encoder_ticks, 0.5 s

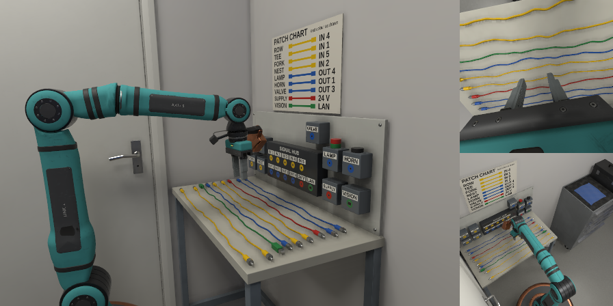R joints 13 -7 104 0 80 -12, 581 -114 135, 4 0 -100, 1 100 0, 44. Camera 63 -1054 406, 45 88 -18, 89 -46 -3
2190,1966,3237,2053,2959,1909,44

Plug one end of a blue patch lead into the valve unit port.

2279,1860,3309,2140,2752,1810,34
